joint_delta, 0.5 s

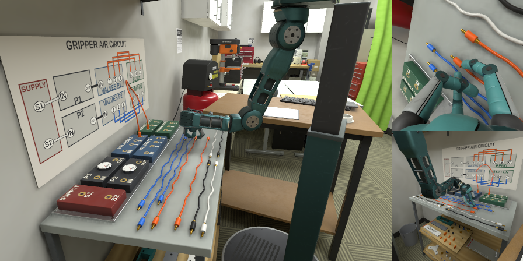R joints -36 13 85 -77 -104 -94, 457 46 897, 23 -53 -82, -32 75 -58, 27, tips 0 29 107, 16 9 152, -16 9 152. Torso joints 735. Base. Camera -162 966 1350, 52 -78 -36, -83 -56 0

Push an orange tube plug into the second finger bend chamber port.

R505501456512518537500t500500500i500500500m500500500 B500500500
